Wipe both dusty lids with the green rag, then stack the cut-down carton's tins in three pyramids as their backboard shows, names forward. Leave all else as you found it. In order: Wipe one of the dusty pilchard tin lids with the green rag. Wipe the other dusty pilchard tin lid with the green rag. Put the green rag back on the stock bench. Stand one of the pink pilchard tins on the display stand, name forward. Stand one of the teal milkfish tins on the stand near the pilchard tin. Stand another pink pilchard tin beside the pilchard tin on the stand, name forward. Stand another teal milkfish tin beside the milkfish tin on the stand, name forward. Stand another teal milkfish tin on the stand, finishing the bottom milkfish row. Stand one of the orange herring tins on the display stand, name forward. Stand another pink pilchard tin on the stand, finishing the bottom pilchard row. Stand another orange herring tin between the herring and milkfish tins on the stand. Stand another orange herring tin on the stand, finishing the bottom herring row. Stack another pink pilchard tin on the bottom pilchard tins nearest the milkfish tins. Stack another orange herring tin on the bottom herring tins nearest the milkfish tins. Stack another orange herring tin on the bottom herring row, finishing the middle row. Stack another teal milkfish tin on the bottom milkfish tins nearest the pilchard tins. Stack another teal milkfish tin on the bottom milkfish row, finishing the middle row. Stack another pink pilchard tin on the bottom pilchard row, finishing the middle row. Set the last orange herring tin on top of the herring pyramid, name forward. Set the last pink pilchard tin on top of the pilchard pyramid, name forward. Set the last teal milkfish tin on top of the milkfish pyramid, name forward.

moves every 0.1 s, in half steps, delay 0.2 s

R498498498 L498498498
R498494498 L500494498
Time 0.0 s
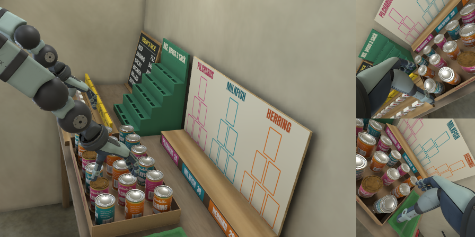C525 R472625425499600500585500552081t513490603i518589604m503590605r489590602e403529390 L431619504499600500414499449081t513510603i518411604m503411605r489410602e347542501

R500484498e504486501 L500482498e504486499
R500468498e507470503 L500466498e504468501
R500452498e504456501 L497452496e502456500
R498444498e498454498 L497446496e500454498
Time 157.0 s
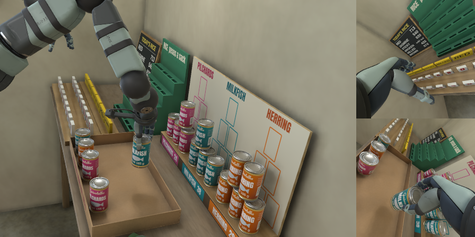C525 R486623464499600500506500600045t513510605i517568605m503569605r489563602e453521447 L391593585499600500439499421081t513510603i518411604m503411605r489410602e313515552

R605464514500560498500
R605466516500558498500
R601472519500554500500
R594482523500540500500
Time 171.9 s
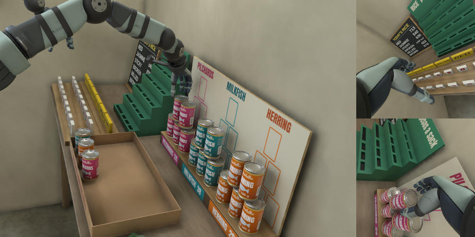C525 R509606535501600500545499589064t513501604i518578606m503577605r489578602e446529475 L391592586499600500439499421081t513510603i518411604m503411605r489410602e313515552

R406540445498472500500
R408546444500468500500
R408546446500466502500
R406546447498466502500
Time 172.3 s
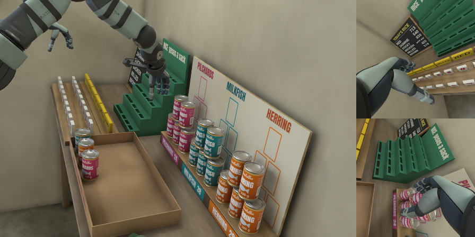C525 R489610525501600500531500595064t513501604i518578606m503577605r489578602e436519474 L391592586499600500439499421081t513510603i518411604m503411605r489410602e313515552

R406546445498468502500
R408546444500468502500
R408548446500468500500
R408548446498468500500
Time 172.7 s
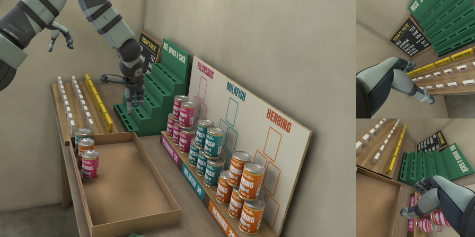C525 R469620513500600500507500600064t513501604i518578606m503577605r489578602e435517474 L391592586499600500439499421081t513510603i518411604m503411605r489410602e313515552

R408546446498468500500
R413544450500474502500
R422540456500482502500e519530515
R447536467500490500500
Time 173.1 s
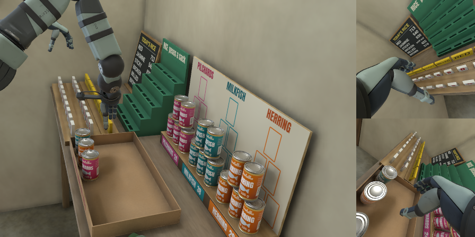C525 R450630502500600499484501599064t513501604i518578606m503577605r489578602e437519474 L391592586499600500439499421081t513510603i518411604m503411605r489410602e313515552

R470532481
R486522492
R495510495
hold
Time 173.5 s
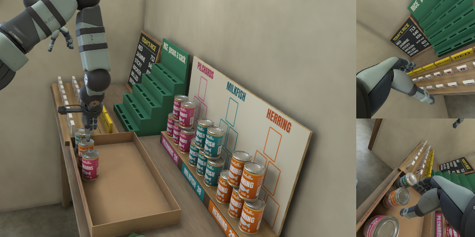C525 R438638495500600500476500597064t513501604i518578606m503577605r489578602e441525477 L391592586499600500439499421081t513510603i518411604m503411605r489410602e313515552

hold
hold
hold
hold
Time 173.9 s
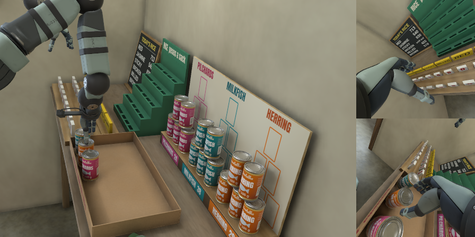C525 R438639495500600500476500597064t513501604i518578606m503577605r489578602e442527477 L391592586499600500439499421081t513510603i518411604m503411605r489410602e313515552

R500500500
hold
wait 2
R494512503t500505500i500498500m500497500r500497500
R489524506t500506500i500496500m500495500r500496500
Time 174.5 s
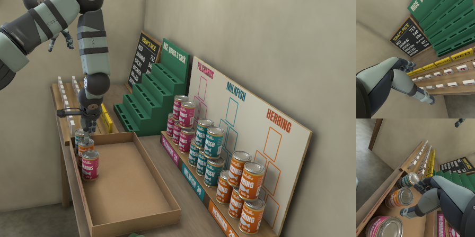C525 R438639495500600500476500597064t513501604i518578606m503577605r489578602e442527477 L391592586499600500439499421081t513510603i518411604m503411605r489410602e313515552

R491534506t500506500r500496500
R494538501t500505500i500496500m500495500r500496500
R498538498t500505500i500496500m500495500r500496500
R500532498t500505500i500496500m500495500r500495500
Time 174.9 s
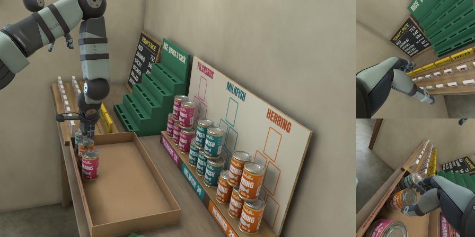C525 R436645496500600500476500597054t513507604i518574606m503573605r489574602e444531479 L391592586499600500439499421081t513510603i518411604m503411605r489410602e313515552

R500518498t500500501i500496500m500498500r500495500
Rt500501500i500501500r500495500
R498500498500498498500t500510499i500496499m500497499
Rt501520497i499491499m500495499
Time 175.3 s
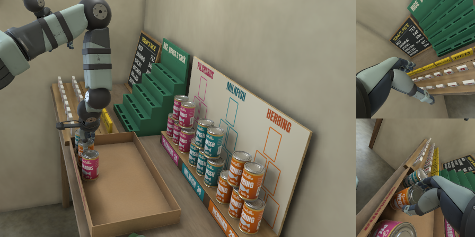C525 R436650496500600500476500597049t513508605i518571606m503570606r489568602e447538480 L391592586499600500439499421081t513510603i518411604m503411605r489410602e313515552

R498500498500500500500t502524496i499487499m501493499
Rm501492499
R500494498t502523496i500486499m501490499r500498500
R500474498
R500448498t501523495
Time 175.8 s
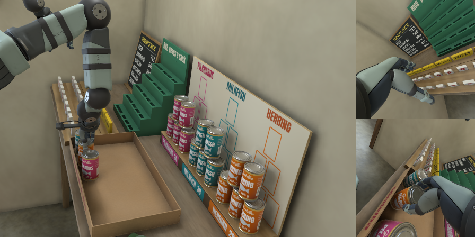C525 R436650496500600500475500597046t513511604i518570605m503570605r489565602e447538481 L391592586499600500439499421081t513510603i518411604m503411605r489410602e313515552

R498414498500504500500
R501390496500508500500
R519388482500512500500e435402458
R543400467500518500500
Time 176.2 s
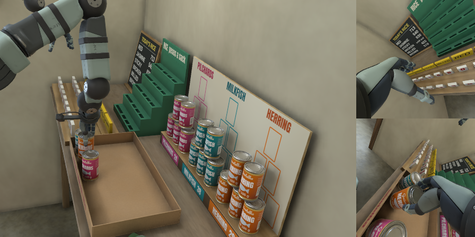C525 R437640496500600500476500597046t513512605i519570605m503570606r489564603e442528478 L391593586499600500439499421081t513510603i518411604m503411605r489410602e313515552

R570428452500526500500
R590452440500532500500
R599466432500534500500
R599468432502534500500
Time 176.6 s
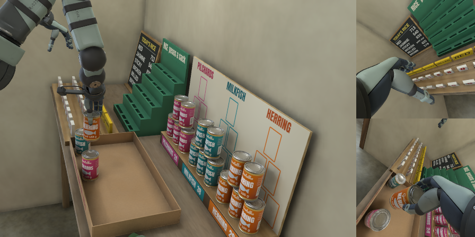C525 R445620491500600499489501599046t513512605i519570606m503570606r489564603e432510466 L390592586499600500439499421081t513510603i518411604m503411605r489410602e313515552

R595468433502536500500
R593468433500536500500e517498460
R595466433498534500500
R595466435500534500500
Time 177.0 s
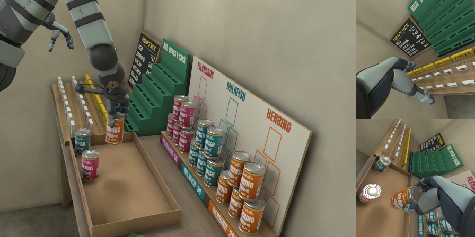C525 R466613477500600500515500599046t513512605i519570606m503570606r489564603e436507453 L391593585499600500439499421081t513510603i518411604m503411605r489410602e313515552

R595466435500536500500
R595468433500536498500
R595466433500536498500
R595466435500534498500
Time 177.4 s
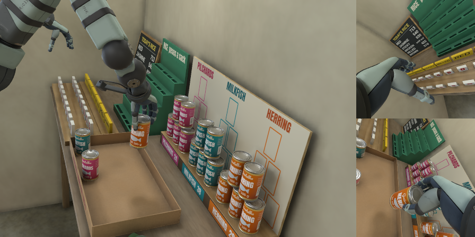C525 R487607463499600500539500592046t513512605i519570606m503570606r489564603e440507444 L391592586499600500439499421081t513510603i518411604m503411605r489410602e313515552

R595466435500534500500
R593466435500534500500
R593466435500536498500
R593466435500534498500
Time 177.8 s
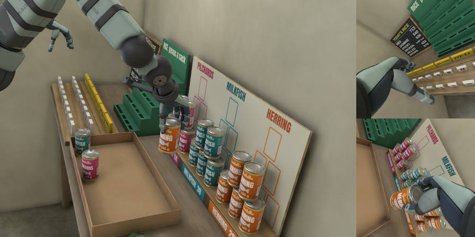C525 R508600449499600500561500579046t513512605i519570606m503570606r489564603e444510436 L391592585499600500439499421081t513510603i518411604m503411605r489410602e313515552

R596466437500530498500
R597470443500524498500
R599480467500516498500
R598490489498510498500
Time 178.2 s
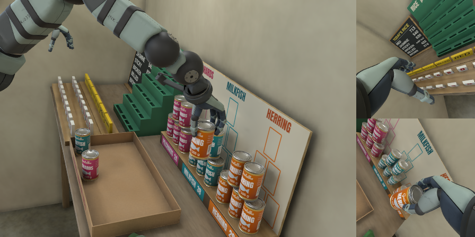C525 R529594436499600500579500562046t513512605i519570606m503570606r489564603e450516428 L391592585499600500439499421081t513510603i518411604m503411605r489410602e313515552

R577496508
R550498515500502498500
R525496512
R507494505
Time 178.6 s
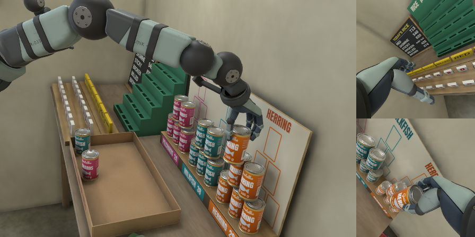C525 R549592432499600500584501555046t513512605i519570606m503570606r489564603e460531421 L391592585499600500439499421081t513510603i518411604m503411605r489410602e313515553

hold
hold
hold
hold
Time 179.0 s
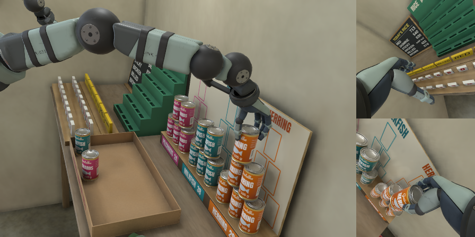C525 R553592433499600500584501554046t513512605i519570606m503570606r489564603e463536421 L391592585499600500439499421081t513510603i518411604m503411605r489410602e313515552

hold
hold
R492494502t502523495i498486498m501490497
hold
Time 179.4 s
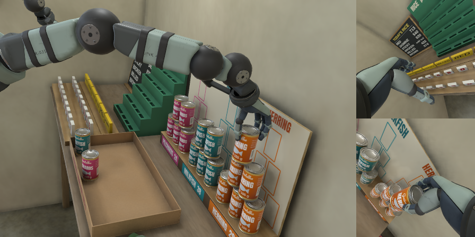C525 R553593433499600500584500554046t513512605i519570606m503570606r489564603e463537421 L391592585499600500439499421081t513510603i518411604m503411605r489410602e313515552

R492494502
hold
hold
R507496507
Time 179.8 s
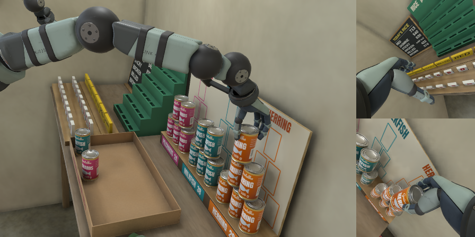C525 R552592433499600500584500554046t514511605i518570605m503570605r489564603e463536421 L391592585499600500439499421081t513510603i518411604m503411605r489410602e313515553

R517498513
R519502515500500498500
R514506510
R507508505
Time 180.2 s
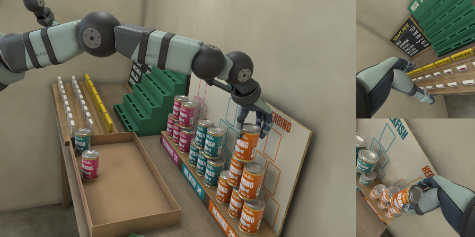C525 R554592435499600500584500554046t514511605i518570605m503569605r489564603e464539421 L391592585499600500439499421081t513510603i518411604m503411605r489410602e313515552

R500510500
hold
hold
hold
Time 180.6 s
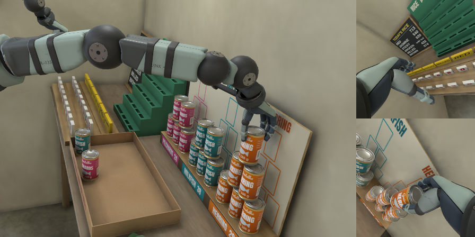C525 R558595436500600500584500554046t514511605i518570605m503569605r489564603e466545421 L391592585499600500439499421081t513510603i518411604m503411605r489410602e313515552

R494500501
hold
hold
R496498499t500518497i499489499m501493499
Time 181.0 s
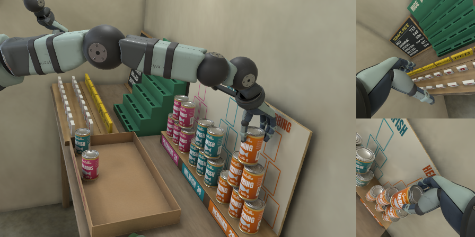C525 R557595436500600500584500554046t514511605i518570605m503569605r489564603e466545422 L391592585499600500439499421081t513510603i518411604m503411605r489410602e313515552

R496496499t500506500i500496500m500498500
Rt500499500i500501500m500501500
Rr500501500
Ri500501500m500501500r500502500
Rt500499500i500501500m500501500
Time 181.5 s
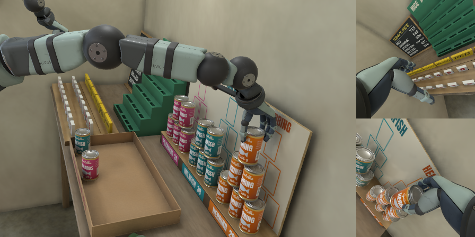C525 R557595436500600500584500554049t513509605i518571605m503571605r489564603e466545422 L391592585499600500439499421081t513510603i518411604m503411605r489410602e313515552

Rt500497500i500503500m500503500r500504500
Rt500492500i500507500m500507500r500509500
Rt499492500m500507500r500512500
Rm500504500
R494492499t499498500i499500500m501500500
R494470499
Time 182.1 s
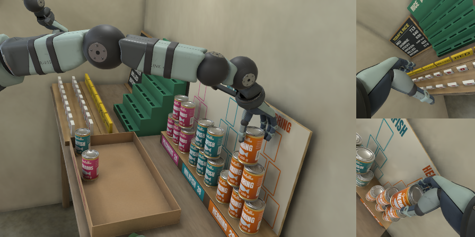C525 R557595436500600500584500554062t513503605i518578605m503577605r489573603e466544422 L391592585499600500439499421081t513510603i518411604m503411605r489410602e313515552

R489450498m500499500
R466444492i500499500
R440448483500498500500
R411474484500492500500
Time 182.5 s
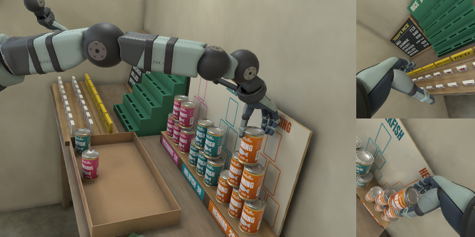C525 R557589436500600500584500554064t513501605i517578605m504577605r489578603e465543421 L391592585499600500439499421081t513510603i518411604m503411605r489410602e313515552

R391506496500484500500e448412536
R389532515500476500500e460436548
R394548533500466502500
R400556544500458502500
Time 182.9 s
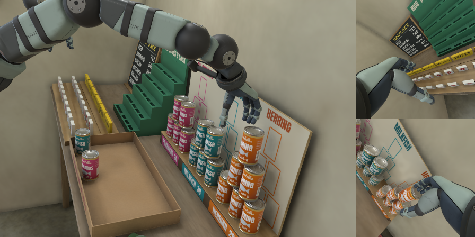C525 R541584434501600500580499560064t512501605i517578605m503577605r489578603e455522425 L391592585499600500439499421081t513510603i518411604m503411605r489410602e313515552

R401556546500454502500
R401552546500454502500
R398550544500454502500
R399550546500452500500
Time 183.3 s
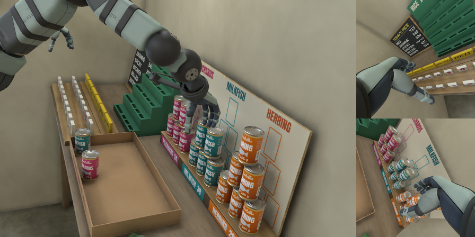C525 R520595443501600500560499580064t512501605i517577605m503577605r489578603e450515433 L391593586499600500439499421081t513510603i518411604m503411605r489410602e313515552

R401552546498452500500
R403552545498452500500e500506533
R401552546500452502500e502508532
R401552546500454500500e504512540
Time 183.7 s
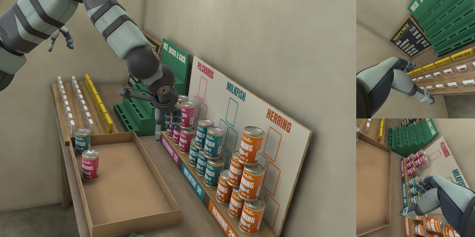C525 R499606452501600500530500595064t512501605i517577605m503577605r489578603e450515441 L391592585499600500439499421081t513510603i518411604m503411605r489410602e313515552

R401552546500454500500e505518548
R401550546500452500500e504522552
R401550546500452500500e503526557
R403552545500456500500e500528561
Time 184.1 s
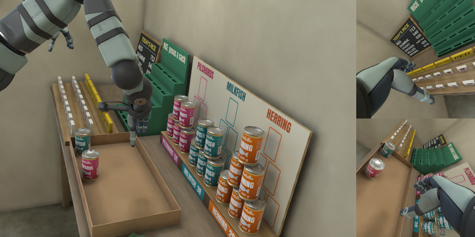C525 R481616461501600500501500600064t512501605i517577605m503577605r489578603e450517449 L391592585499600500439499421081t513510603i518411604m503411605r489410602e313515552

R403552545500462500500
R406550542500470500500
R414546539500480500500
R438540526500490500500
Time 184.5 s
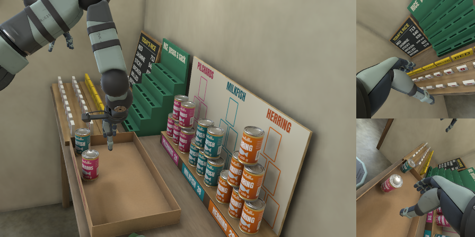C525 R458629472501600500465500594064t512501605i517577605m503577605r489578603e450523462 L391593586499600500439499421081t513510603i518411604m503411605r489410602e313515552

R464534515
R485524505
R494512501
hold
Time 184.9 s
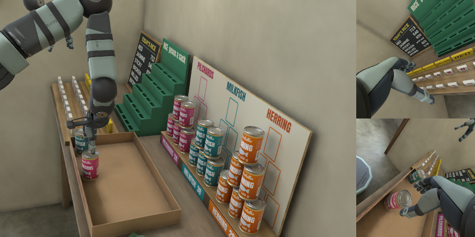C525 R445638478501600500456500590064t512501605i517577605m503577605r489578603e449529470 L391592586499600500439499421081t513510603i518411604m503411605r489410602e313515552

hold
hold
hold
hold
R501500496
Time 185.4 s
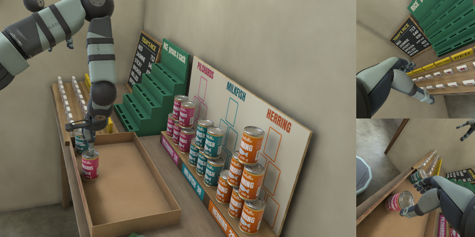C525 R444639478501600500457500590064t512501605i517577605m503577605r489578603e450530470 L391592586499600500439499421081t513510603i518411604m503411605r489410602e313515552

R503500495500498500500
hold
hold
hold
R500520498500502502500t500502500i500498500m500497500r500498500
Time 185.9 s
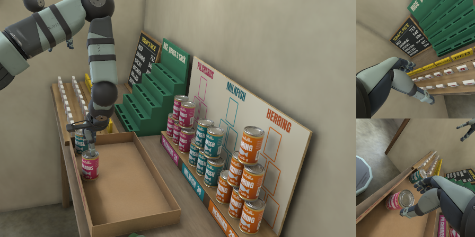C525 R445640478501600500456500590064t512501605i517577605m503577605r489578603e450531470 L391592586499600500439499421081t513510603i518411604m503411605r489410602e313515552

R502540498t500504500i500495500m500495500r500496500
R502550498m500495500
R500546498t500504500i500495500m500495500r500496500
R498528498t500504500i500495500m500499500r500496500
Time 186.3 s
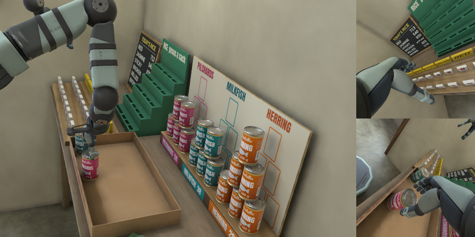C525 R445644478499600500457500590060t513502605i517575605m503575605r489576603e453535470 L391592586499600500439499421081t513510603i518411604m503411605r489410602e313515552

Rt500504500i500495500m500501500r500496500
Rt500504500i501500500r500495500
Rt500504500i500501500r500495500
Rr500495500
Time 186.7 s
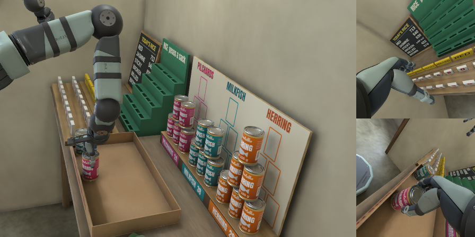C525 R445650478499600500457500590052t513507605i517570605m503572605r489571603e456541470 L391593586499600500439499421081t513510603i518411604m503411605r489410602e313515552

Ri500497500m500498500r500498500
Rt501511499i500492500m500496500
Rt501520497i500487499m500493499
Rt501522496i499487499
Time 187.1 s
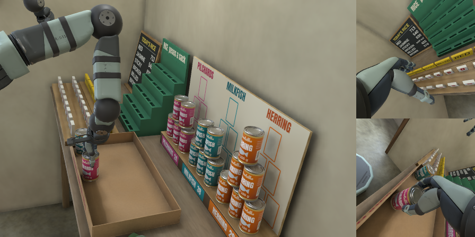C525 R445650478500600500457500590049t513509605i518570605m503572605r489566603e456541470 L391592586499600500439499421081t513510603i518411604m503411605r489410602e313515552

R500498498500498500500t501523495i499485498m500492499
R500498500500498498500i499484498r500497500
R500498500
Rr500496499
hold
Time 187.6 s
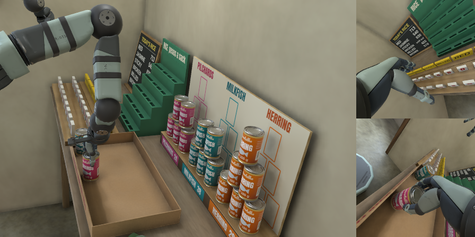C525 R445650478500600500456500590046t513512604i518569606m503571605r489566603e456541470 L391592586499600500439499421081t513510603i518411604m503411605r489410602e313515552

hold
R498474498e487480507
R500446500
R505418505500502500500
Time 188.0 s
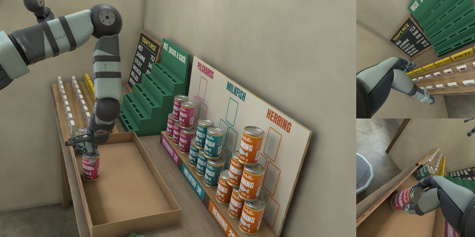C525 R445650478500600500456500590046t513511604i518569606m503570605r489564602e456541470 L391592586499600500439499421081t513510603i518411604m503411605r489410602e313515552

R515400515500508500500
R539404533500514500500
R561418551500518500500
R575430561500522500500
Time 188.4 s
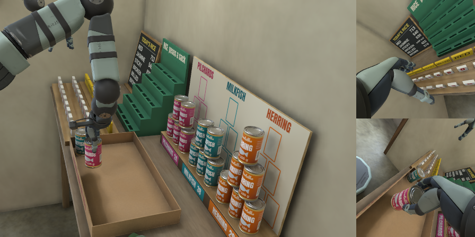C525 R447635479500600500458500591046t513511604i518569606m503570605r489564602e448526469 L391592586499600500439499421081t513510603i518411604m503411605r489410602e313515552

R580434564500524500500
R579436562500524500500
R577434563500524500500
R575434563500526500500
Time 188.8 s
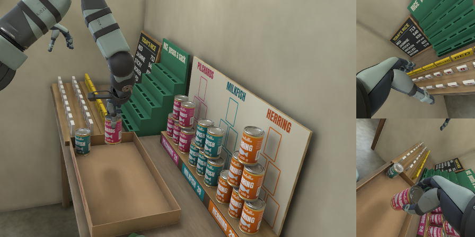C525 R462620491500600499472501596046t513511604i518569606m503570605r489564602e440517468 L391593586499600500439499421081t513510603i518411604m503411605r489410602e313515552

R575434563502526500500
R575436563502524500500
R577436563502524500500
R579438562500524500500
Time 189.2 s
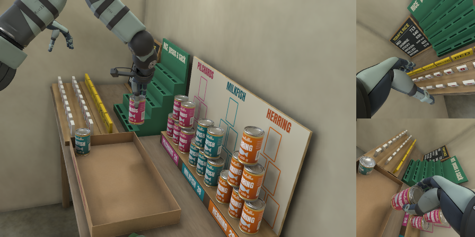C525 R479606505500600499489501599046t513511604i518569606m503570605r489564602e438514466 L391592586499600500439499421081t513510603i518411604m503411605r489410602e313515552

R579442562500522498500
R582458557500518498500
R581476552502512500500
R568492536
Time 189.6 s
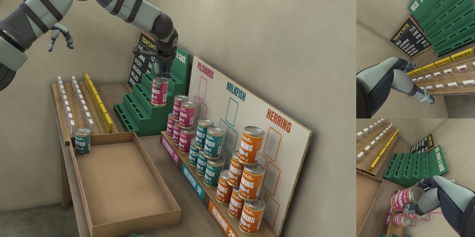C525 R496594519499600499506501600046t513511604i518569606m503570605r489564602e443518465 L391592586499600500439499421081t513510603i518411604m503411605r489410602e313515552

R549500521
R524498510
R507496503
hold
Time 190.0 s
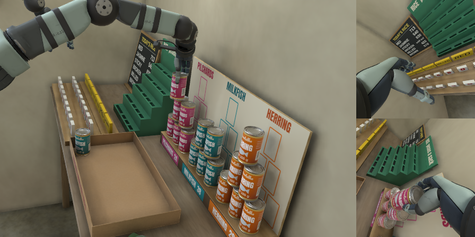C525 R511592527499600499511501599046t513511604i518569606m503570605r489564602e455532464 L391593586499600500439499421081t513510603i518411604m503411605r489410602e313515552

R494496499500500498500
hold
Rt500523495m501492498r501498500
hold
